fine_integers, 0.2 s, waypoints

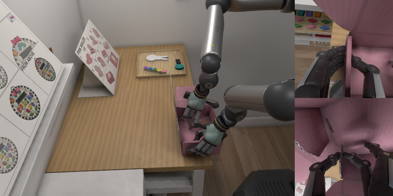R 554 -88 37, 30 -19 -93, 20 97 -13, 2, tips 0 -16 142, 23 60 147, 0 4 143, -23 23 147. L 555 125 39, 59 0 -81, -1 -100 0, 3, tips 0 18 142, 23 -3 145, 0 -3 145, -23 -2 145. Base. Camera 700 901 890, 2 -80 -60, -100 1 -6
55423,-8806,3688,2567,27929,-2393,155,0,-1564,14227,2303,5986,14688,0,361,14285,-2303,2295,14690,55528,12471,3916,29857,-155,9746,319,0,1832,14204,2303,-274,14485,0,-257,14454,-2303,-224,14548,0,0,0

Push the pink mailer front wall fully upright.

55257,-8869,5688,2568,27799,-3137,2256,0,-3065,14327,2303,7086,14588,0,1961,14485,-2303,3395,14690,55635,12375,3400,29893,-84,9595,0,0,-513,13073,2303,1226,13715,0,1256,13659,-2303,1491,13656,2,0,-6
